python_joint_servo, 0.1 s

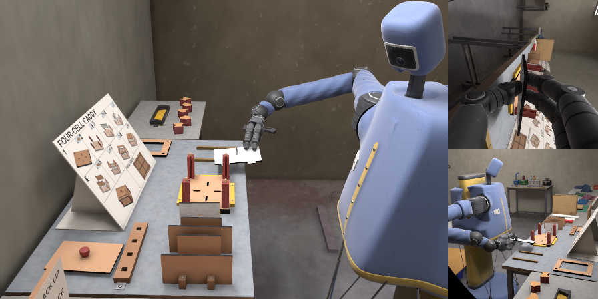R joints 96 99 -108 128 -24 53 58, 482 -324 71, 5 98 -20, -1 20 98, 0, tips 0 -11 176, 15 11 178, -15 10 178. Torso joints 457. Base. Camera 393 976 671, 13 -90 -42, -99 -15 1
arm.servo_j([1.684, 1.730, -1.882, 2.231, -0.411, 0.933, 1.011])
arm.gripper.move(0.000)
arm.move_thumb(0.000, -0.011, 0.176)
arm.move_index(0.015, 0.011, 0.178)
arm.move_middle(-0.015, 0.010, 0.178)
torso.move(0.457)
base.move(0.000, 0.000, 0.000)

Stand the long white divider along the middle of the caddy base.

arm.servo_j([1.719, 1.671, -1.752, 2.216, -0.648, 0.935, 0.950])
arm.move_thumb(0.000, 0.014, 0.163)
arm.move_index(0.015, -0.009, 0.168)
arm.move_middle(-0.015, -0.010, 0.168)
